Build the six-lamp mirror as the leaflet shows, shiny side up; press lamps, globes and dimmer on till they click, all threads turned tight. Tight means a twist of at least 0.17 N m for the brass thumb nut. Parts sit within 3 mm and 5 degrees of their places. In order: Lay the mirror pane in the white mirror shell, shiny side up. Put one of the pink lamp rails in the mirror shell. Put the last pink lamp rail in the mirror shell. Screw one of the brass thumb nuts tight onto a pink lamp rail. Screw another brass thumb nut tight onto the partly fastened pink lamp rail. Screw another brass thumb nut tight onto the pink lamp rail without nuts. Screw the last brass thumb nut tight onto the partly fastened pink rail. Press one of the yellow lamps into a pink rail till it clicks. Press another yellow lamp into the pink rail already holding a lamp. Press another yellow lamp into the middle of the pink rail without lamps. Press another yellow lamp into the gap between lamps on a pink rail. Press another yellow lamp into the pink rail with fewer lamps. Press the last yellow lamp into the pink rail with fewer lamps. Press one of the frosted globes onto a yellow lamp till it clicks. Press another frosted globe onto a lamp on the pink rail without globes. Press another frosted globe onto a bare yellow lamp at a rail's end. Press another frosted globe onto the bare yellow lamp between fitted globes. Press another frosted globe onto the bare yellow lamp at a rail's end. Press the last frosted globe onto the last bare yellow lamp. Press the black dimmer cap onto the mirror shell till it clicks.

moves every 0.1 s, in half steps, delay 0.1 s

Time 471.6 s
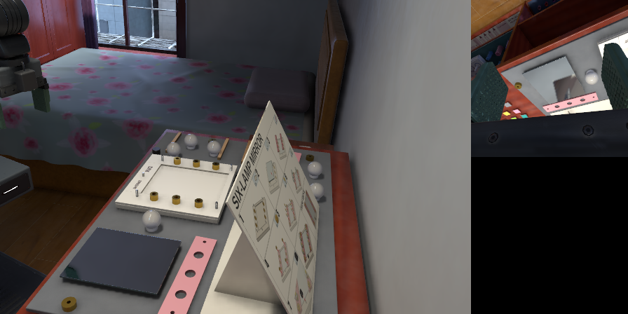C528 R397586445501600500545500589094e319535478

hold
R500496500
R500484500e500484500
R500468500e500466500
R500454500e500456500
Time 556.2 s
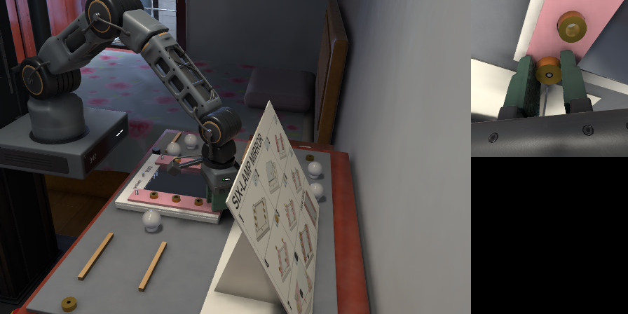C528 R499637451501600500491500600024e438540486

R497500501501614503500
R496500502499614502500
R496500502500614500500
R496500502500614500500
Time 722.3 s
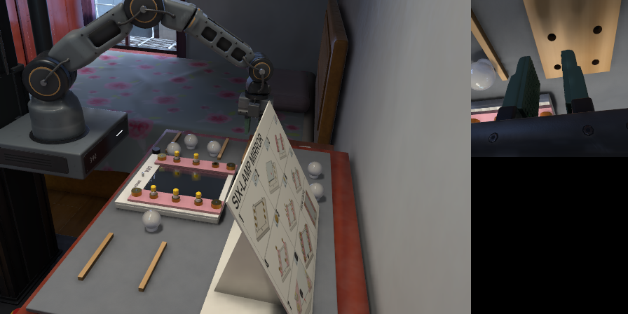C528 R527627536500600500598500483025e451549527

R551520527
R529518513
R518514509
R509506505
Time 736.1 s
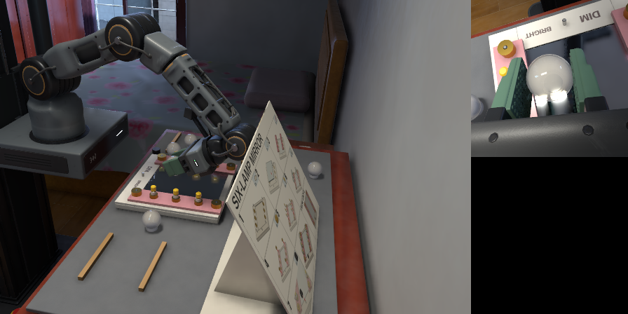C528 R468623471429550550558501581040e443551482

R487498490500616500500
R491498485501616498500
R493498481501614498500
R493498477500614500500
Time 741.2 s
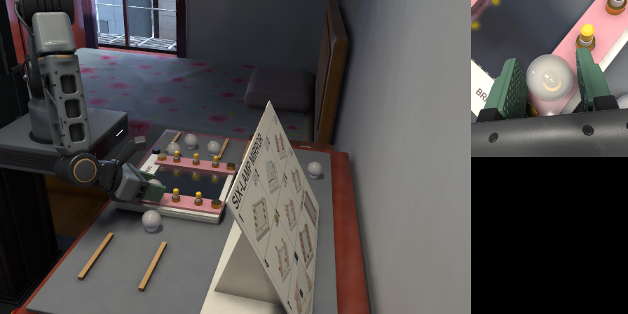C528 R463630458571550550557500418050e409531469

R538442519497506505500
R575464535495510509500
R602484544493512512500
R609496548493514512500
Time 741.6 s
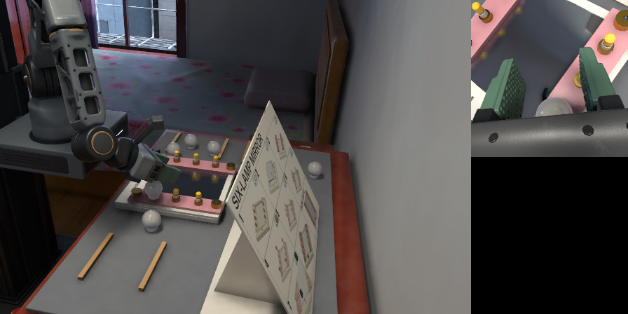C528 R479621466571557542551500414055e412524480

R612500550493514512500
R612502550493514512500
R612504550493516512500
R612504550492516514500
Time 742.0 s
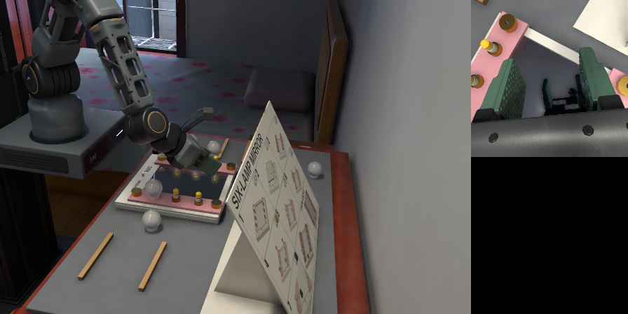C528 R503622477569565532542500409055e422525490

R612504550493514515500
R613504549494514513500
R613504549494516513500
R611502549494516513500
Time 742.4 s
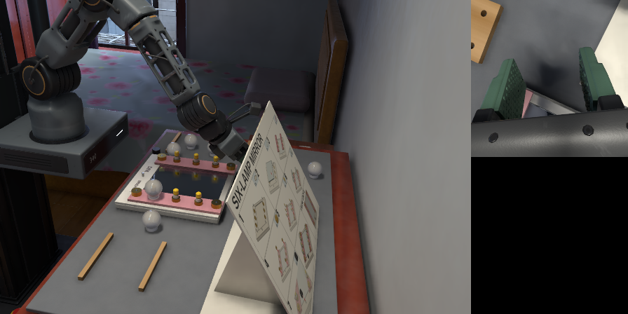C528 R527622488565573522532501405055e433530498

R612502550494514513500
R613504549495514511500
R613510549495514511500
R607518547495514511500
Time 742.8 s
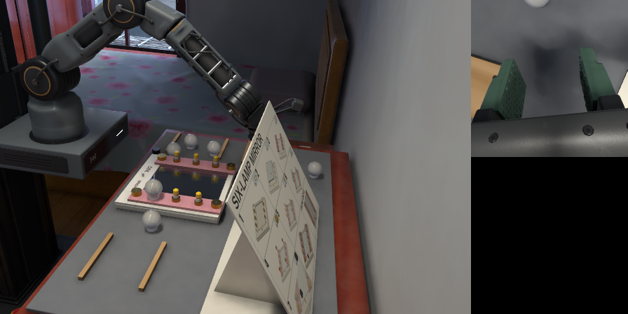C528 R550623499559579514523500403055e446541505

R578530534496512510500
R543536517498510508500
R521532508
R513524506499504502500
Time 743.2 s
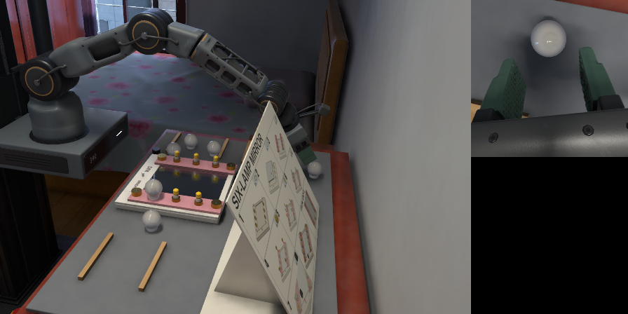C528 R559629503556582510517500402055e454554509

R506512501
R503504499
hold
hold
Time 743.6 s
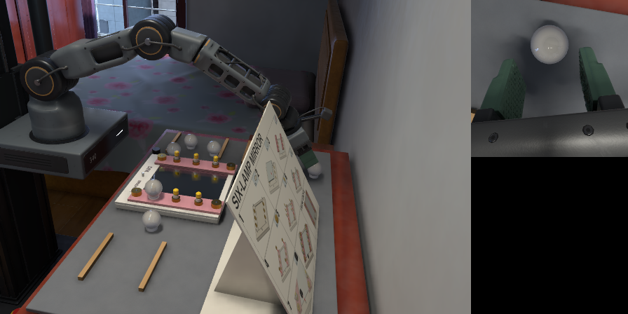C528 R560631503556582509516500401055e455556509

hold
R509514501
R518530502
R526542504
R528540503
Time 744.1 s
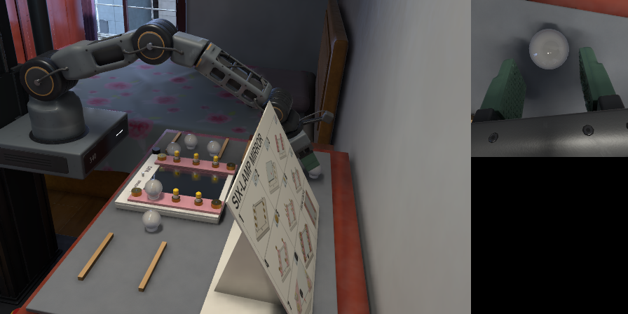C528 R562635503556583509516500401055e458563509

R521532504
R512520503500500500477
hold
hold
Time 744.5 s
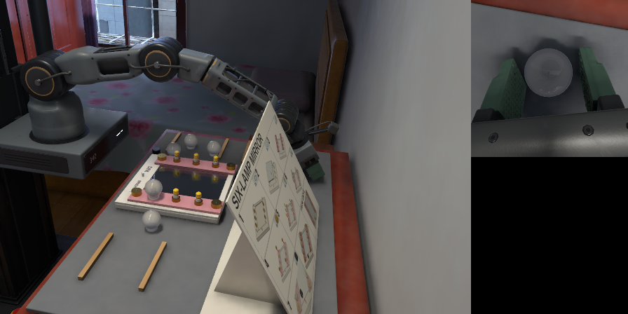C528 R566641504556583509516500401052e460571509

hold
hold
hold
hold
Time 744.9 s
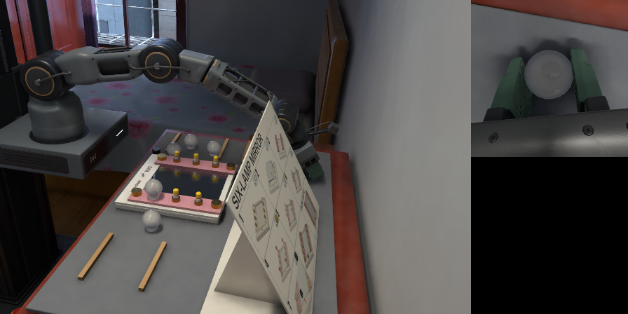C528 R566641504556583509516500401040e460570509

hold
R478480505500480500500
R452464513500460500500
R421460517502442501500
R399474520502430501500
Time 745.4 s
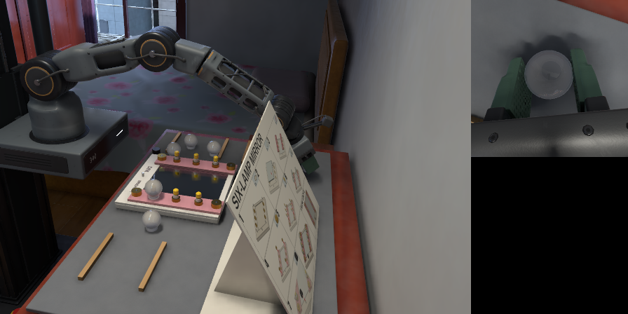C528 R557635506552583522540499408040e456558507

R383478522502422501500
R370478524502416501500
R364480522503412502500
R363482517503410502500
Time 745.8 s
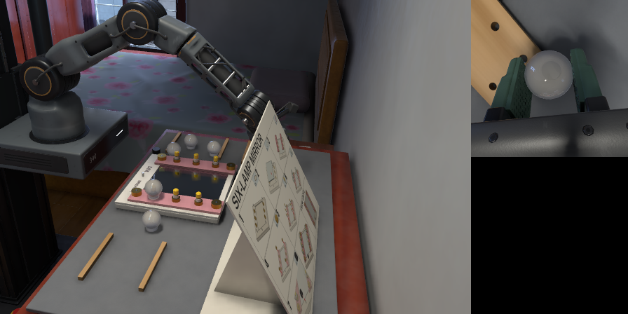C528 R528631511527582550588499453040e447543503

R362482511501410503500
R362480507501412503500
R361480501501412503500
R360480494502410501500
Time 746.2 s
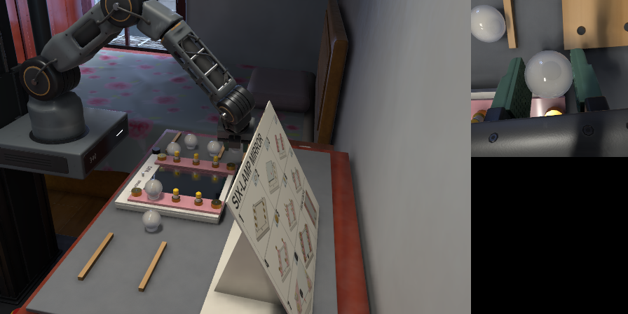C528 R499627512492583555599499515040e440534502

R362482483501412503500
R365482475501412503500
R388486468501424503500
R419494467501442503500
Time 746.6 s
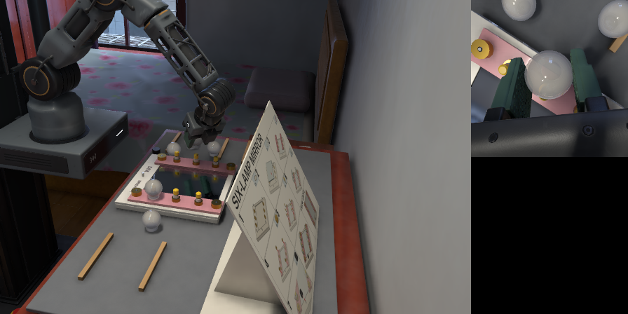C528 R474624507464583542575499566040e432527504

R451500472501462503500
R472500480499478502500
R486500489499488502500
hold
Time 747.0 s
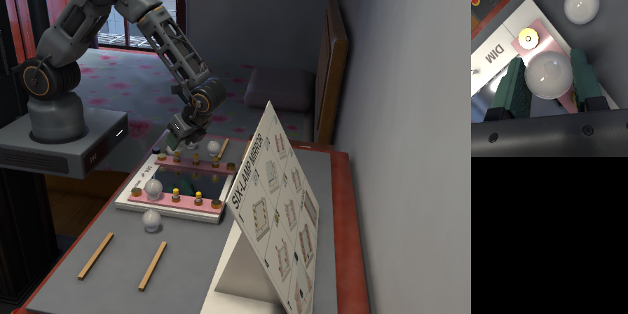C528 R468624503457583536564500577040e431526503

hold
hold
R499514502
R499530502
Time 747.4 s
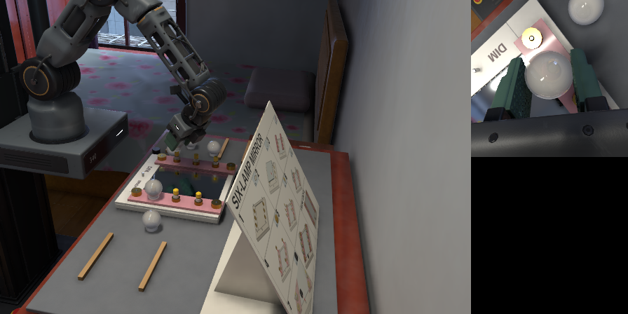C528 R468625503457583536564500577040e431526503

R497534501
R498528499
R500520500
R502514501
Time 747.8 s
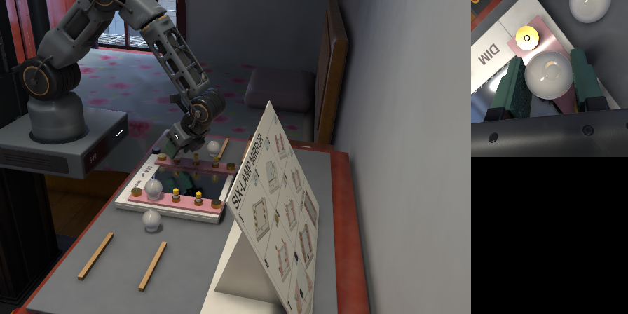C528 R468632503457582536564500577040e434529502

R500508500
R500508500
hold
hold
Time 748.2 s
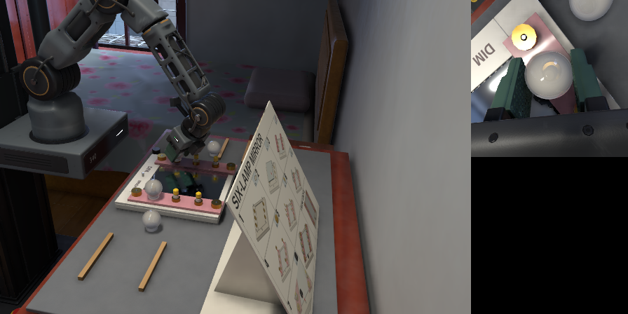C528 R468633503457582536564500577040e435530502

R498500499
hold
R500502500
R500506500
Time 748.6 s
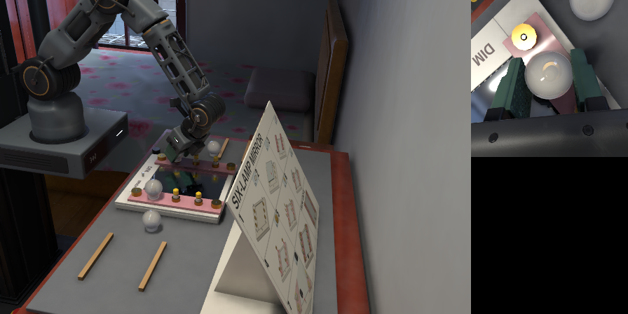C528 R468633503457583536564500577040e435530502

R500510500
R499512502
R497516501
hold
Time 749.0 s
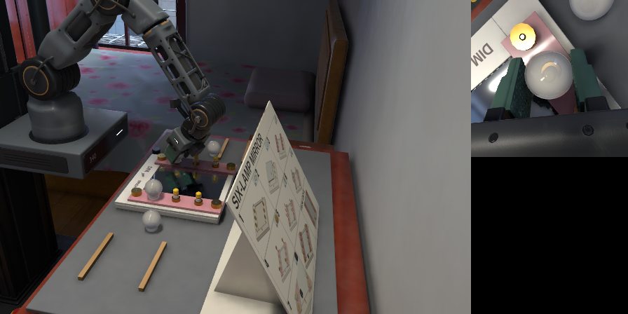C528 R468634503456582537564500577040e436531502

hold
R497508501
R500502500
R500498500
R500494500
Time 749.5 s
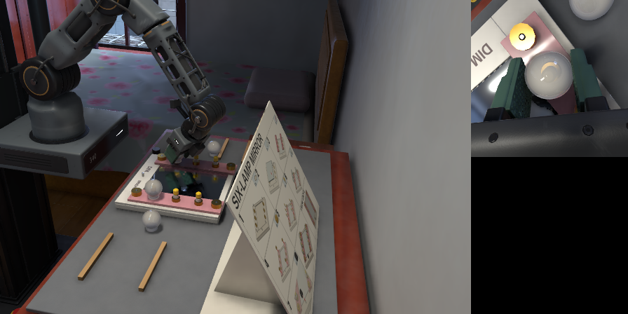C528 R468634503457582536564500577040e436531502

hold
hold
R500496500500500500510
R501500498500500500509
hold
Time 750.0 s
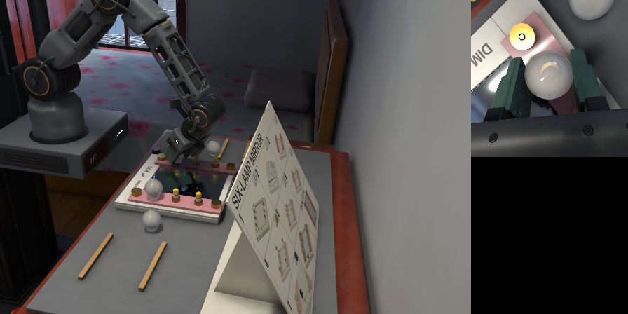C528 R468634503457583536564500577040e436531502

hold
hold
hold
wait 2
R499470502
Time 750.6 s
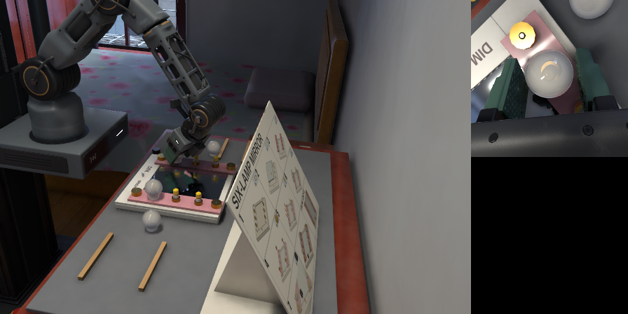C528 R468634503457583536564500577049e436531502

R498440503498504499505
R498430515486530489500
R498442529473558479500
R493462550467570477500
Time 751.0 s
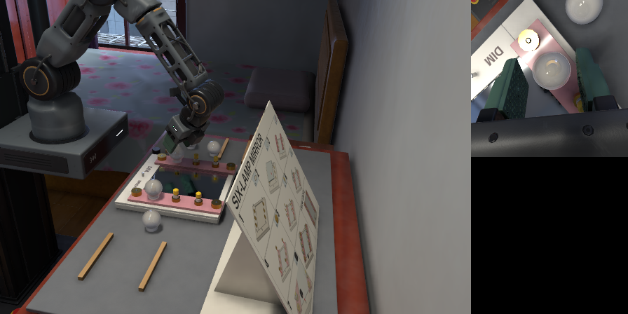C528 R468622506471589535579501561049e423520506

R487484563463572480500
R484508563460572485500
R483522555460570489500
R487534537465560495500
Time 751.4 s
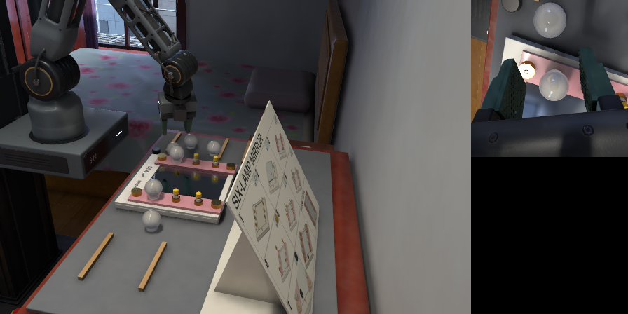C528 R465621518495598519598501519054e408512516

R493540519473550498500
R498534508481536500500
R498524503487524502500
R499512502493514500500
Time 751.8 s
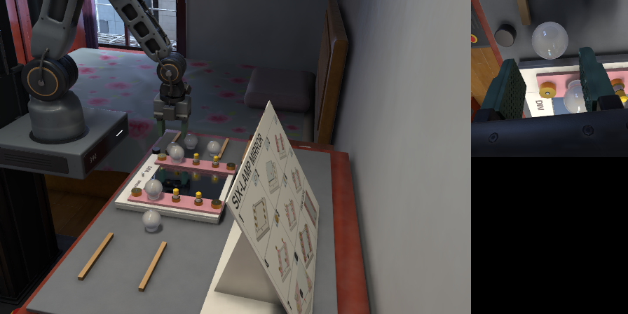C528 R464629522500600502599500487054e411513519

hold
hold
hold
R500516500
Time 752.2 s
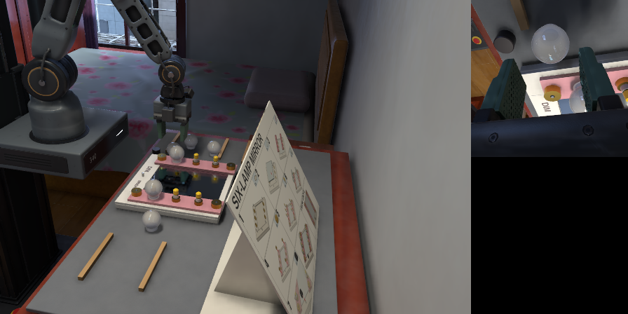C528 R464630522500600500598500483054e411514519

R502534501
R502548501
R502550501
R500538500
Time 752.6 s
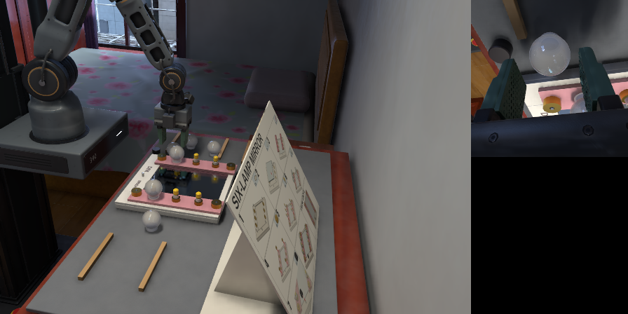C528 R464639522500600500598500483054e419517520

R500522500500500500477
hold
hold
R500500500
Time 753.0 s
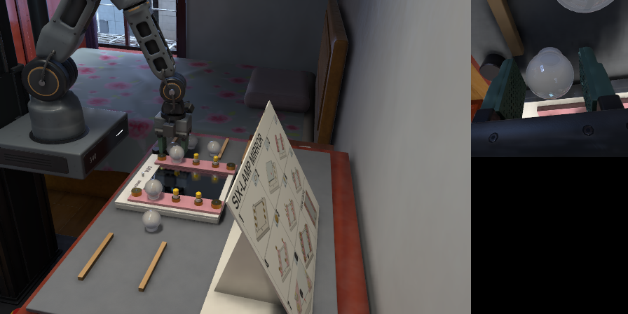C528 R464641522500600500598500483054e422519520

hold
hold
hold
hold
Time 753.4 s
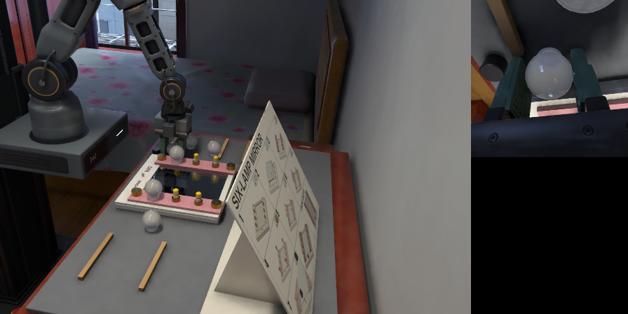C528 R464641522500600500598500483040e422519520

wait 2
R501470498500508500500
R501438494500518500500
R506412478500528500500
R515406457500536500500
